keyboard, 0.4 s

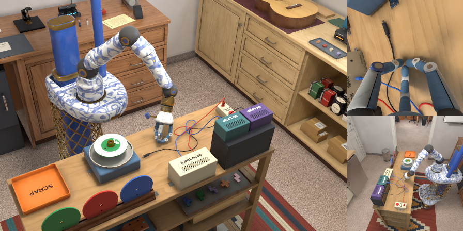R -1 1363 1422, -15 84 -52, 25 54 80, 6, tips 0 -12 146, 9 5 145, -9 5 145. Base. Camera 1385, 3 64 76, 100 -5 0

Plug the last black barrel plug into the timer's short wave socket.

> a10 r13 s37 i13 e1 l4 z14
